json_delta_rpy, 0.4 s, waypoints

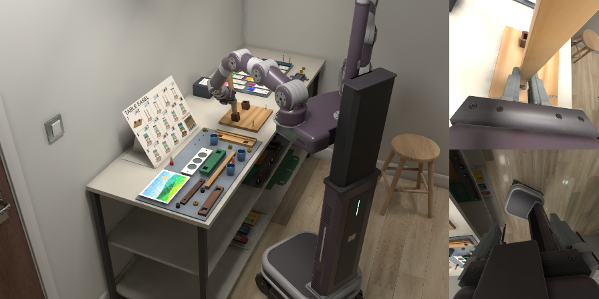R 227 -366 1066, -11 12 -99, -81 -58 2, 94. L 627 52 930, 26 -67 -70, -85 -49 16, 20. Base. Camera -1145 1369 2112, 68 -48 -56, -58 -81 0

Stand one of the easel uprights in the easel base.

{"right": {"position": {"x": 0.1, "y": 0.2, "z": -0.2}}, "left": {"position": {"x": 0.2, "y": 0.3, "z": 0.0}, "rotation": {"roll": 0.0, "pitch": 0.1, "yaw": 0.0}, "grip": 0.40}, "base": {"forward": 0.1, "left": 0.0, "turn_left": 0.0}}
